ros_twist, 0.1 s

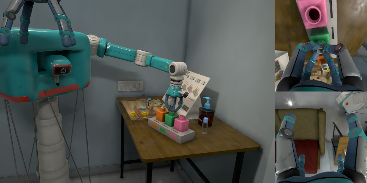R 513 -319 1216, 0 0 -100, 0 100 0, 126, tips 0 -73 123, 72 0 123, 0 72 123, -72 0 123. L 547 351 878, -4 -1 -100, 20 -98 0, 14, tips 0 12 123, 13 0 123, 0 -15 123, -13 0 124. Base. Camera 895 -562 1222, -51 82 -26, 84 53 3

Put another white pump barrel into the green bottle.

right_twist: {linear: {x: 0.000, y: 0.000, z: 0.000}, angular: {x: 0.00, y: 0.00, z: 0.00}}
right_gripper: {position: 0.126}
right_thumb: {thumb_x: 0.000, thumb_y: 0.000, thumb_z: 0.000}
right_index: {index_x: 0.000, index_y: 0.000, index_z: 0.000}
right_middle: {middle_x: 0.000, middle_y: 0.000, middle_z: 0.000}
right_ring: {ring_x: 0.000, ring_y: 0.000, ring_z: 0.000}
left_twist: {linear: {x: 0.000, y: 0.002, z: 0.036}, angular: {x: 0.00, y: 0.00, z: 0.00}}
left_gripper: {position: 0.018}
left_thumb: {thumb_x: 0.000, thumb_y: 0.014, thumb_z: 0.001}
left_index: {index_x: 0.018, index_y: 0.000, index_z: 0.001}
left_middle: {middle_x: 0.000, middle_y: -0.020, middle_z: 0.002}
left_ring: {ring_x: -0.018, ring_y: 0.000, ring_z: -0.001}
cmd_vel: {linear: {x: 0.000, y: 0.000}, angular: {z: 0.00}}
